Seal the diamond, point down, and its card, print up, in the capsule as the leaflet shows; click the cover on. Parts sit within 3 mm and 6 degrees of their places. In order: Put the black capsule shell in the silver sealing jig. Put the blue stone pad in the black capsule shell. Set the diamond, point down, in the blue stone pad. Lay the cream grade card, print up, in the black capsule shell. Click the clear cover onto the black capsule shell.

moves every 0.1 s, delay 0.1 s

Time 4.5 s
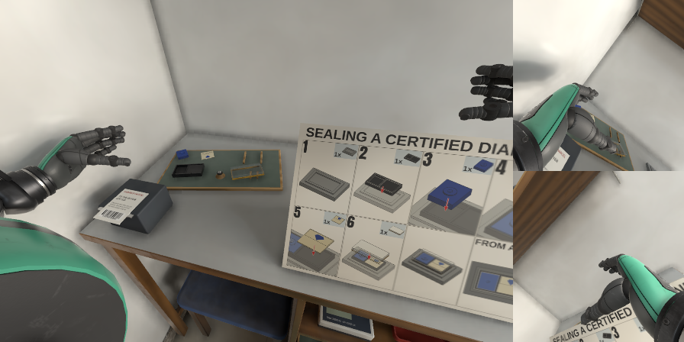C538 R578530327426513566563479575096t515488623i521606624m504606625r487607622l472604602e608582210 L425560348584518551549516414096t515512623i521394624m504394625r487393622l472396602e413597231 E528534

hold
R500498499498499503500 L503500499500501499500
R499495498496497507500 L509500496499503498500
R498492495493495513500 L516501493499506496500
R497489493489493518500 L522502491498509494500
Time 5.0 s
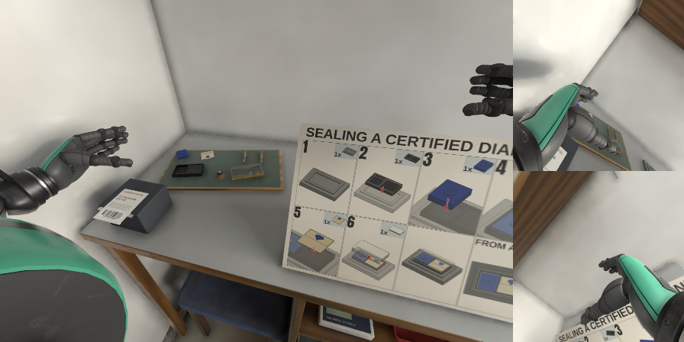C538 R578528326423510563562487577096t515488623i521606624m504606625r487607622l472604602e609581210 L427560347586517548546515413096t515512623i521394624m504394625r487393622l472396602e413597230 E528534

R495486490487491522500 L527502489498511492500
R494484488485489523500 L531502488497512491500
R494482485483488523500 L532502487497512491500
R493481482482489523500 L532503487497512491500
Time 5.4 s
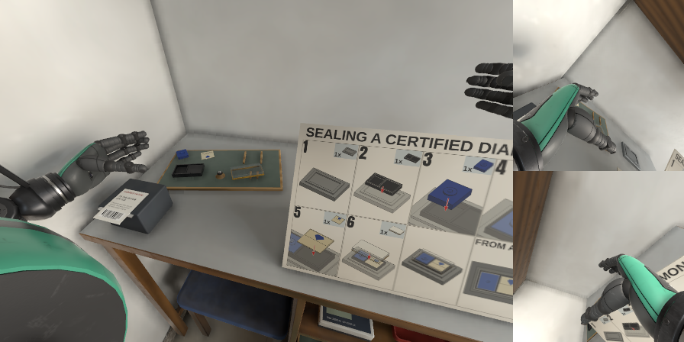C538 R575522321414496551549522584096t515488623i521606624m504606625r487607622l472604602e610578213 L440560342594507534533507406096t515512623i521394624m504394625r487393622l472396602e416599229 E528534

R493481480482489523500 L531503487497512491500
R493481478481489522500 L532503487497512492500
R493480476480489521500 L532503487498512492500e501499495
R494480474479489520500 L532502487498513491500e491492493
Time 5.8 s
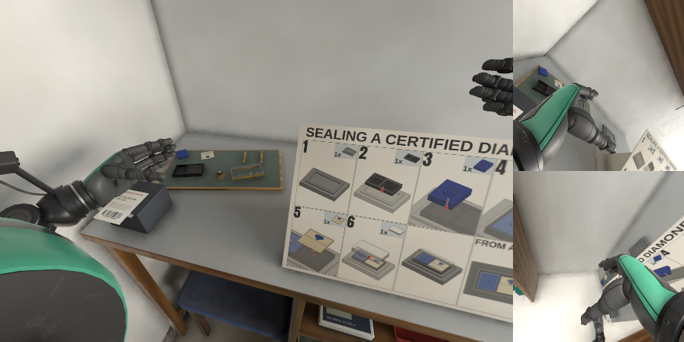C538 R572513312411479541523558578096t515488623i521606624m504606625r487607622l472604602e613573214 L453561335598495517517499401096t515512623i521394624m504394625r487393622l472396602e420600228 E528534

R494481472478490518500 L532503487497513491500e484488493
R495480469477491517500 L533503487497512491500e483488495
R497482468476492517500 L532503487497512491500e489493499
R498483468475492516500 L532503487497512492500
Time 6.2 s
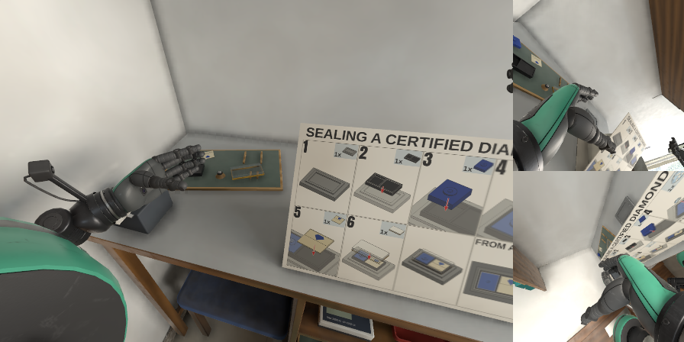C538 R570505299414468539494584555096t515488623i521606624m504606625r487607622l472604602e616567214 L468562329598482499498494400096t515512623i521394624m504394625r487393622l472396602e416596225 E528534

R500484467474494514500 L532503487497512492500
R502487467472497513500 L532503487497511492500
R503489468471499512500 L529503489498510493500
R505491470471501511500 L524502491498509494500e501504507
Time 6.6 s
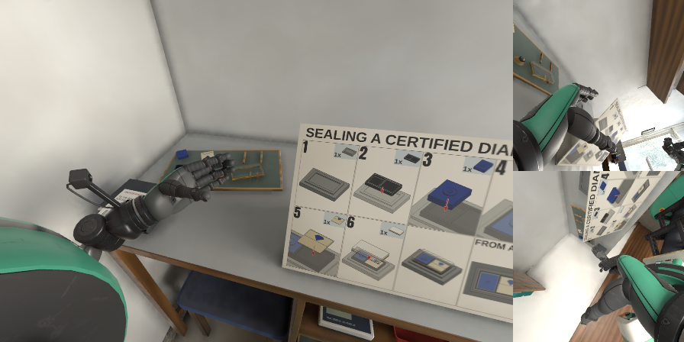C538 R571499286418468547472595517096t515488623i521606624m504606625r487607622l472604602e619560210 L481563323594469484481492402096t515512623i521394624m504394625r487393622l472396602e417598227 E528534

R507494473472504509500 L516501493499506496500e496500505
R508497475472507508500 L509500496499503498500
R510500477472510508500 L504500498499502499500
R512502480473513507500 L503500499500501499500
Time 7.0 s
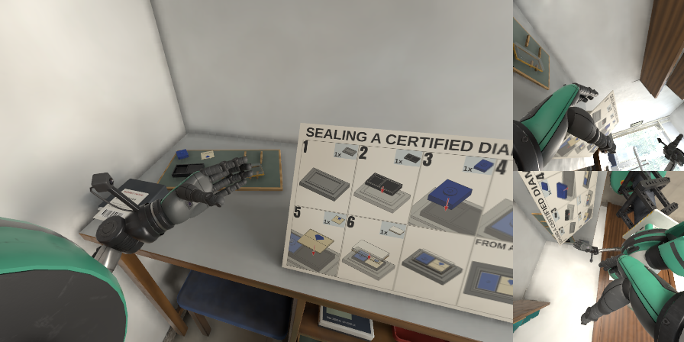C538 R574497275427481565459589480096t515488623i521606624m504606625r487607622l472604602e622552201 L487563321590464478473491404096t515512623i521394624m504394625r487393622l472396602e417599228 E528534

R514504483474515507500 L502500499
R515506486475517506500
R516508488476519506500
R517509489477520506500
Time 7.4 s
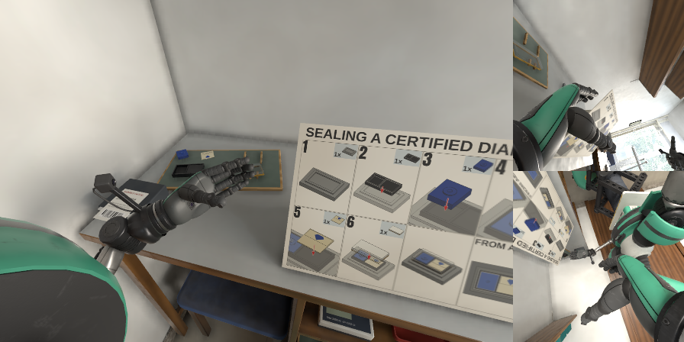C538 R581500269446503584443572461096t515488623i521606624m504606625r487607622l472604602e622544189 L488563320590463477472492404096t515512623i521394624m504394625r487393622l472396602e417599229 E528534

R519510489479522506500
R521511490480523505500
R522512491481524505500e479466456
R523512491483525505500e475466458
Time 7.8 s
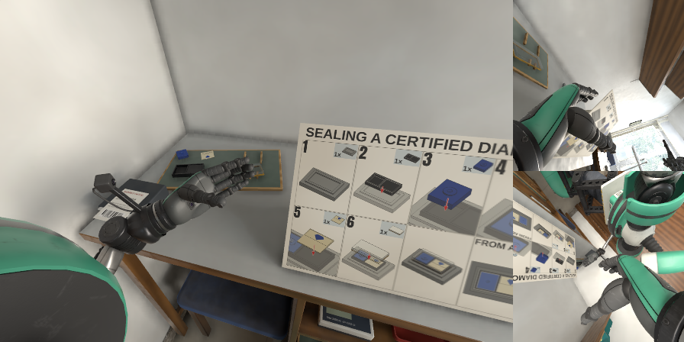C538 R591506264474527593425554463096t515488623i521606624m504606625r487607622l472604602e618535173 L488563320590463477472492404096t515512623i521394624m504394625r487393622l472396602e417599229 E528534

R524512490484526505500
R525513489485527505500
R528514489486528504500
R529514488487528504500
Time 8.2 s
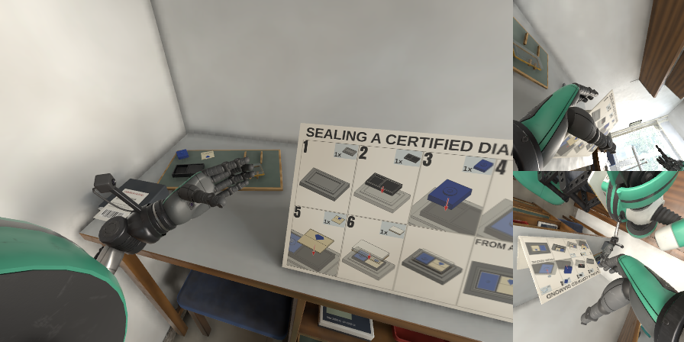C538 R603513260507548587410541485096t515488623i521606624m504606625r487607622l472604602e607522158 L488563320590463477472492404096t515512623i521394624m504394625r487393622l472396602e418599229 E528534

R529513486488528503500
R530513485490529502500
R531512483491530502500
R531512481492530501500
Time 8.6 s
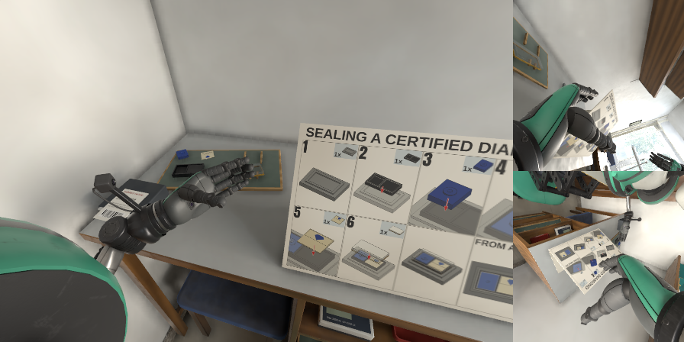C538 R618519253538562569409537518096t515488623i521606624m504606625r487607622l472604602e597514150 L488563320590463477472492404096t515512623i521394624m504394625r487393622l472396602e417599229 E528534

R528510481493526500500 L500500500
R523508483495522499500
R517505487497516499500
R511503491498510499500
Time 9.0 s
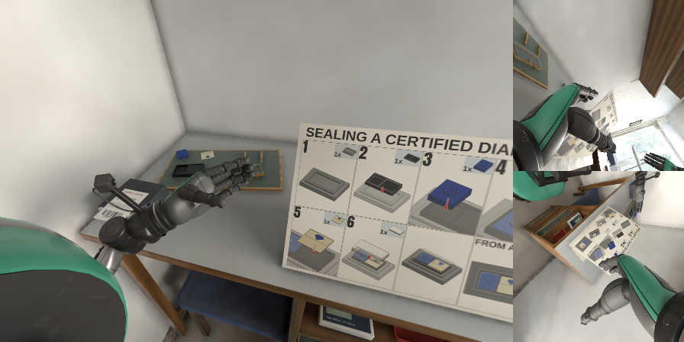C538 R630523244559567545420539546096t515488623i521606624m504606625r487607622l472604602e586506146 L488563320590463477472492404096t515512623i521394624m504394625r487393622l472396602e418599229 E528534

R507501495499506499500
R504501497499504500500
R502501498499502500500
R501500499500501500500
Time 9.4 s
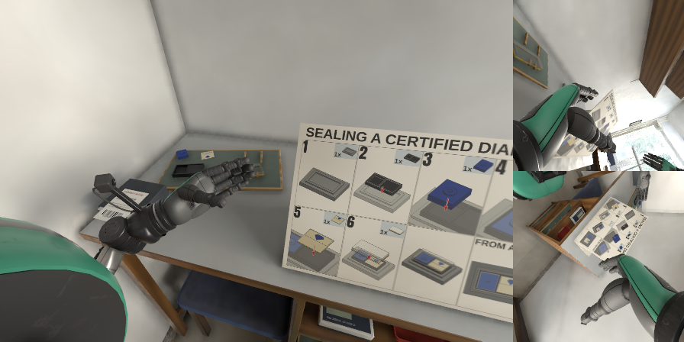C538 R633524242563568538425540552096t515488623i521606624m504606625r487607622l472604602e583504145 L488563320590463477472492404096t515512623i521394624m504394625r487393622l472396602e418599229 E528534

hold
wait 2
B500500502
B499500508
B499500516
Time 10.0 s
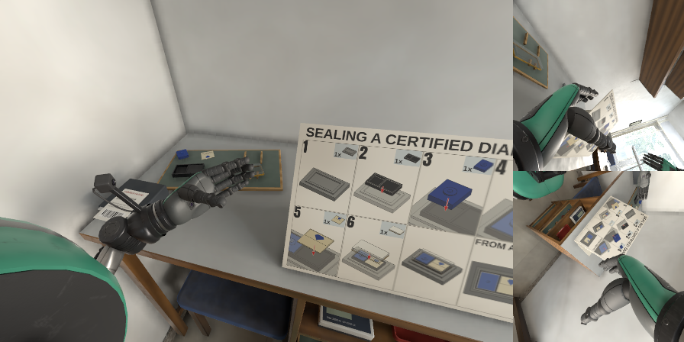C538 R633524242563568538425540553096t515488623i521606624m504606625r487607622l472604602e583504145 L488563320590463477472492404096t515512623i521394624m504394625r487393622l472396602e418599229 E528534

B498501525
B498501533
B497501541
B496501548
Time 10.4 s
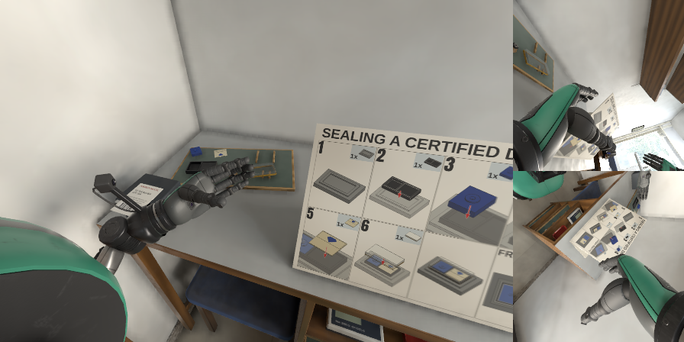C538 R633524242563568538425540553096t515488623i521606624m504606625r487607622l472604602e583504145 L488563320590463477472492404096t515512623i521394624m504394625r487393622l472396602e417599229 E528534

B495501554
B495501561
B495502567
B495502572
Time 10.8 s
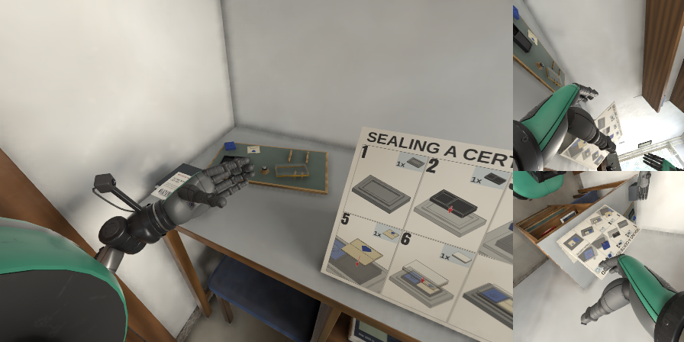C538 R633524242563568538425540553096t515488623i521606624m504606625r487607622l472604602e583504145 L488563320590463477472492404096t515512623i521394624m504394625r487393622l472396602e418599229 E528534

B494501575
B494501579
B494502582
B494502584
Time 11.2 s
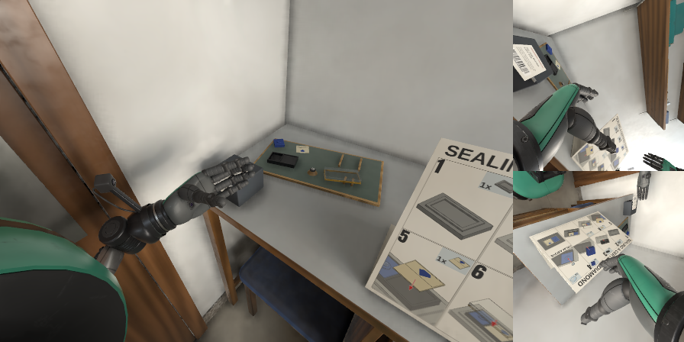C538 R633524242563568538425540553096t515488623i521606624m504606625r487607622l472604602e583504145 L488563320590463477472492404096t515512623i521394624m504394625r487393622l472396602e418599229 E528534

B493502584
B493501584
B494501584
B494502582
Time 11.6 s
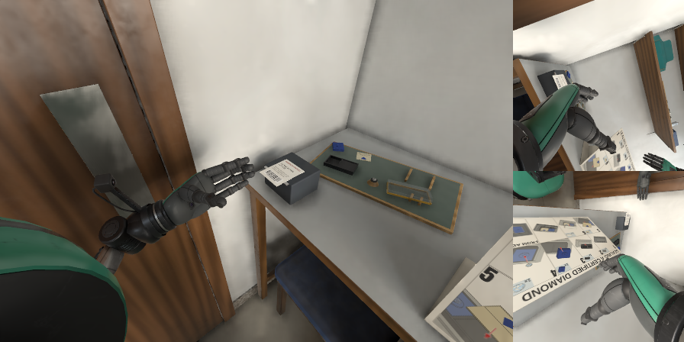C538 R633524242563568538425540553096t515488623i521606624m504606625r487607622l472604602e583504145 L488563320590463477472492404096t515512623i521394624m504394625r487393622l472396602e418599228 E528534

B494502579
B494501576
B494501572
B495502567
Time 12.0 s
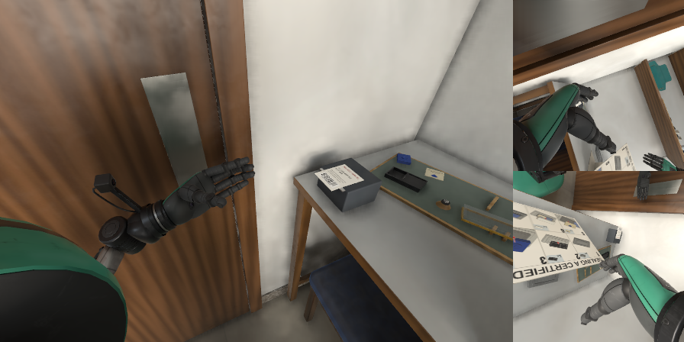C538 R633524242563568538425540553096t515488623i521606624m504606625r487607622l472604602e583504145 L488563320590463477472492404096t515512623i521394624m504394625r487393622l472396602e418599229 E528534

B495502562
B496501556
B496501549
B497501541
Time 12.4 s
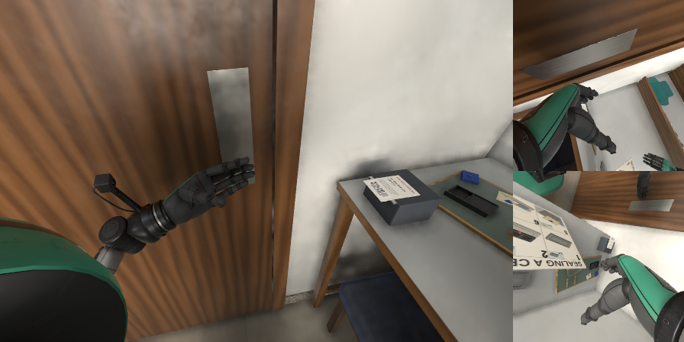C538 R633524242563568538425540553096t515488623i521606624m504606625r487607622l472604602e583504145 L488563320590463477472492404096t515512623i521394624m504394625r487393622l472396602e418599229 E528534

B497501533
B498500525
B499500518
B500500509
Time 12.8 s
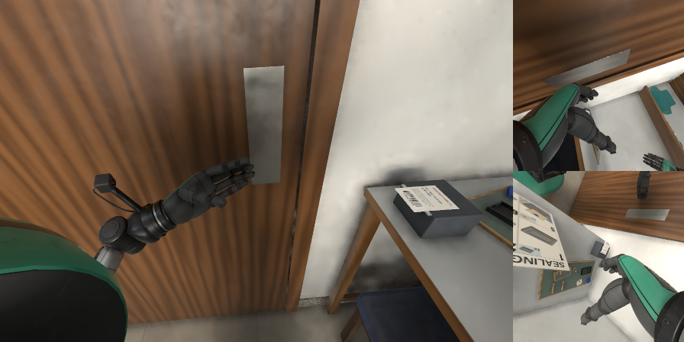C538 R633524242563568538425540553096t515488623i521606624m504606625r487607622l472604602e583504145 L488563320590463477472492404096t515512623i521394624m504394625r487393622l472396602e418599229 E528534

B500500506
B502498513
B504495526
B505493538
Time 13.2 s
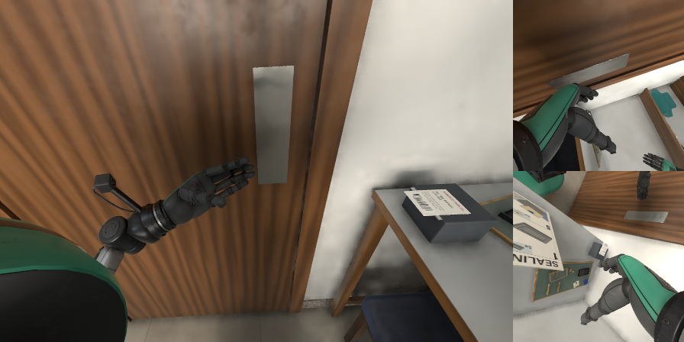C538 R633524242563567538425540553096t515488623i521606624m504606625r487607622l472604602e583504145 L488563320590463477472492404096t515512623i521394624m504394625r487393622l472396602e418599229 E528534

B507491549
B509489559
B510488568
B510487574
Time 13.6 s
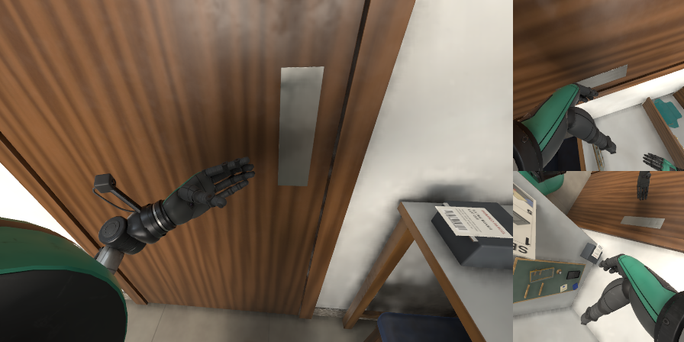C538 R633524242563567538425540553096t515488623i521606624m504606625r487607622l472604602e583504145 L488563320590463477472492404096t515512623i521394624m504394625r487393622l472396602e418599229 E528534

B511487577
B511486577
B511487576
B510487572
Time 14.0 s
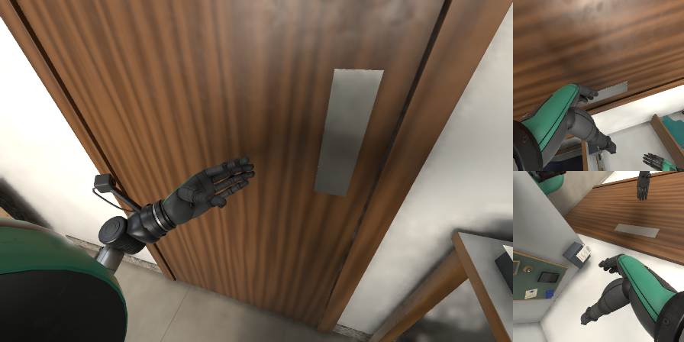C538 R633524242563568538425540553096t515488623i521606624m504606625r487607622l472604602e583504145 L488563320590463477472492404096t515512623i521394624m504394625r487393622l472396602e418599229 E528534

B509488565
B508490556
B507492546
B505494535
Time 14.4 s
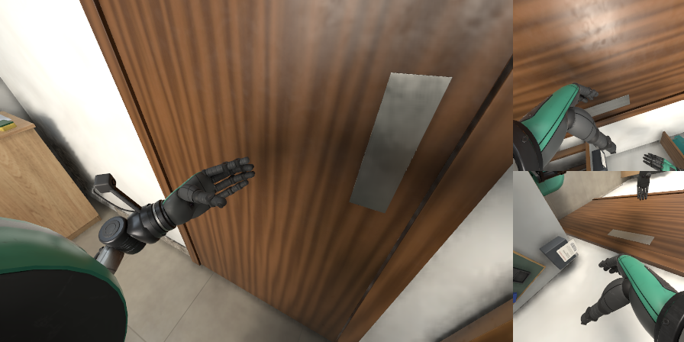C538 R633524242563568538425540553096t515488623i521606624m504606625r487607622l472604602e583504145 L488563320590463477472492404096t515512623i521394624m504394625r487393622l472396602e417599229 E528534

B503496522
hold
hold
B500500500
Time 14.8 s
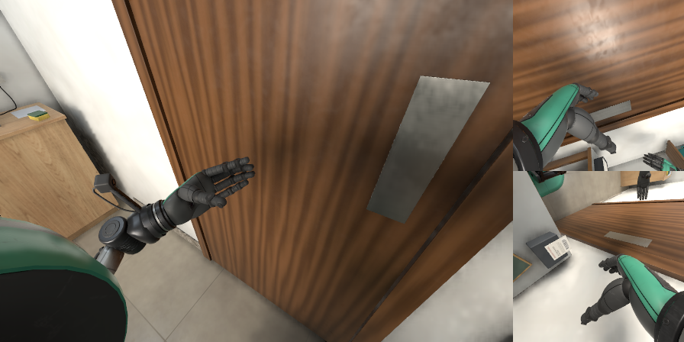C538 R633524242563568538425540553096t515488623i521606624m504606625r487607622l472604602e583504145 L488563320590463477472492404096t515512623i521394624m504394625r487393622l472396602e417599229 E528534

E493500
E473500
E445500
E413499
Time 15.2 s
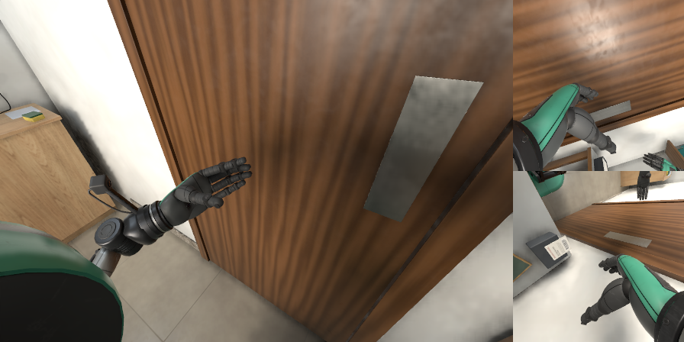C538 R632524246562568540424540550096t515488623i521606624m504606625r487607622l472604602e585504147 L485563320591463480475492403096t515512623i521394624m504394625r487393622l472396602e417599226 E526534

E385499
E362499
E346499
E339499
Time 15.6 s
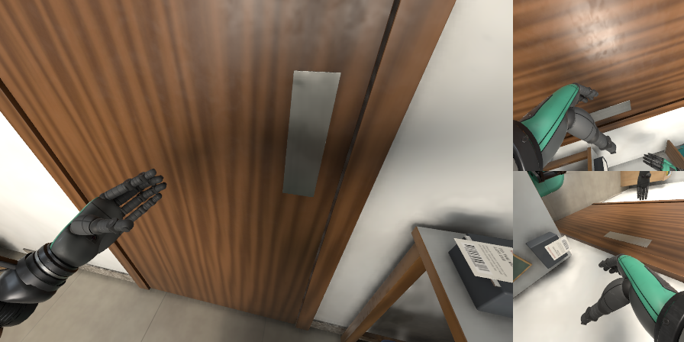C538 R612524299540568562410540514096t515488623i521606624m504606625r487607622l472604602e611503190 L448563305591463520518492402096t515512623i521394624m504394625r487393622l472396602e425599191 E502533

E340499
E351499
E370499
E397499
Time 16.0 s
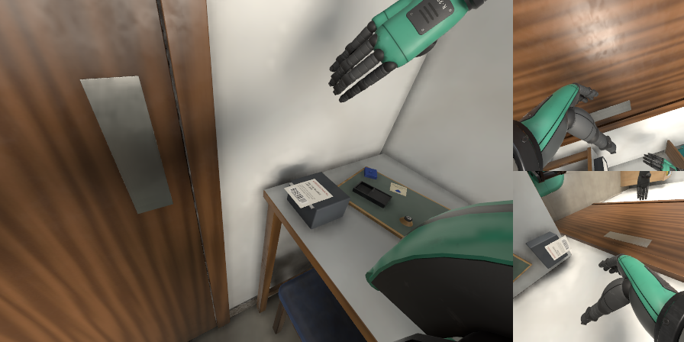C537 R542524353492568573421540454096t515488623i521606624m504606625r487607622l472604602e610504267 L410563254558463572575492435096t515512623i521394624m504394625r487393622l472396602e465599152 E462533

E428499
hold
hold
hold
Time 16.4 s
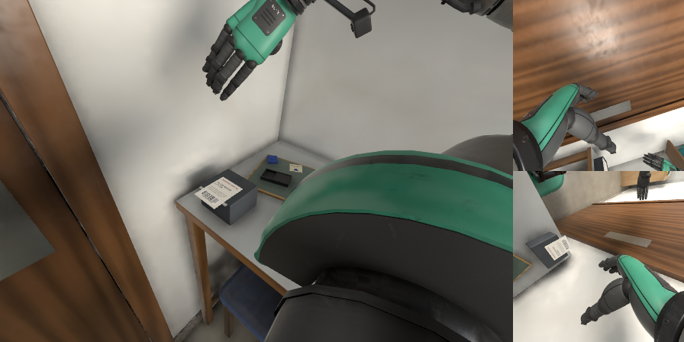C535 R494525359466568565443540428096t515488623i521606624m504606625r487607622l472604602e588505304 L407564219528463589594492467096t515512623i521394624m504394625r487393622l472396602e495600143 E441533

hold
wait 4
Ri501500500r500495501
Rm501500500r500472499l501485506
Ri502500500m502500500r501440477l505454502
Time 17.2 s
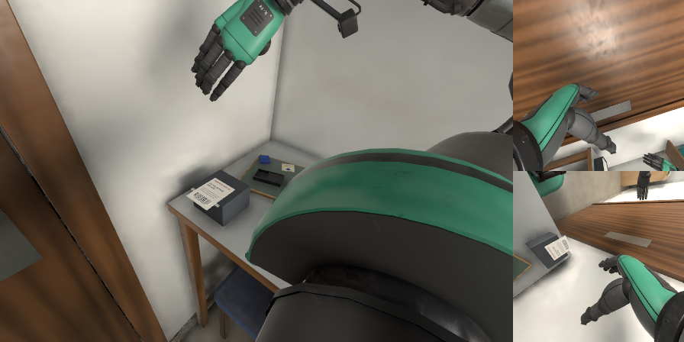C535 R491525359464568564445540427096t515488623i521606624m504606625r488606622l472604602e586505306 L407564217526463589595492469096t515512623i521394624m504394625r487393622l472396602e496600143 E440533

Rr502442452l507437477
Rr505468448l506454454
Rr503493469l504482458
Rr500500490l500500480
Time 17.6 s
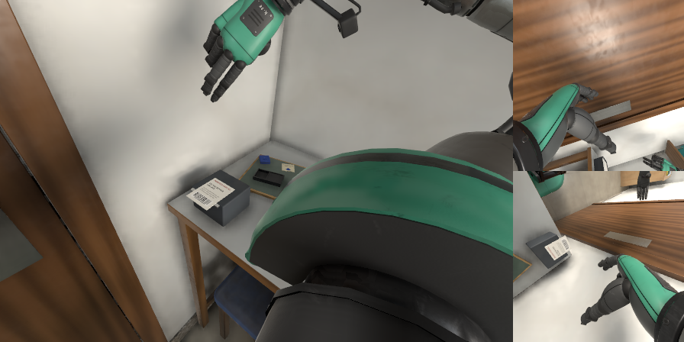C535 R491525359464568564445540427096t515488623i523606624m506606625r490540578l478539582e586505306 L407564217526463589595492469096t515512623i521394624m504394625r487393622l472396602e496600143 E440533

Rr500500498l501500496
R499500503501501498500t500504501i501493501m500496500r499500498l501501497
R498499509503502495500t500510501i501487501m500490500
R497501520502502490500t500511501i500486501m500488500
